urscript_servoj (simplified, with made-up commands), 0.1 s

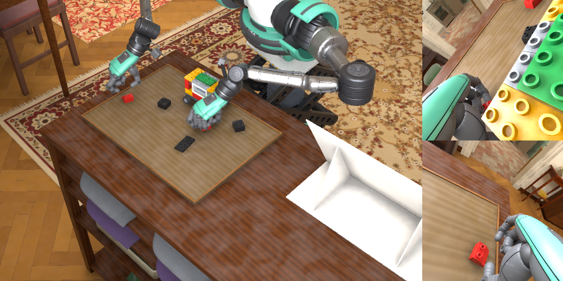R joints 122 31 -104 97 66 -71 77, 631 -65 865, 1 0 -100, 100 -9 1, 23, tips 16 20 107, 16 74 108, 6 43 74, -10 40 66, -21 39 60. L joints 126 75 -111 132 65 -58 50, 497 200 833, 0 0 -100, -96 27 0, 15, tips 17 -25 106, 17 -68 107, 6 -44 70, -10 -40 62, -21 -40 56. Torso joints 125. Base. Camera 1164 1217 1969, -40 -59 -70, -82 57 -1
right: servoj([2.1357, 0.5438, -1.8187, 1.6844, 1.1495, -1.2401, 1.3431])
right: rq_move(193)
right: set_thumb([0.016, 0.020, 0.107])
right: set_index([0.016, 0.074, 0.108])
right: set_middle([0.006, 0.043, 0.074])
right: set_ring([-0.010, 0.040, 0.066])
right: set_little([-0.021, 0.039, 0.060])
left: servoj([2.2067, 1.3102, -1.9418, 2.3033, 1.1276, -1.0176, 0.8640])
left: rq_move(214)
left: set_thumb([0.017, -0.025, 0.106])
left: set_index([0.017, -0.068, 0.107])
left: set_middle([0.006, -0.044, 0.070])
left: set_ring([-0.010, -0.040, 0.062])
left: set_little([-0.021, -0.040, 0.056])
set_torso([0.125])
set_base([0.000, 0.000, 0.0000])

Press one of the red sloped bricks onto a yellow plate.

right: rq_move(192)
right: set_thumb([0.016, 0.020, 0.106])
left: servoj([2.2204, 1.3111, -1.9243, 2.3043, 1.1558, -1.0357, 0.8526])
left: rq_move(253)
left: set_thumb([0.018, -0.031, 0.104])
left: set_index([0.018, -0.061, 0.105])
left: set_middle([0.006, -0.044, 0.067])
left: set_ring([-0.010, -0.040, 0.059])
left: set_little([-0.021, -0.040, 0.055])
set_base([0.000, 0.000, -0.0001])
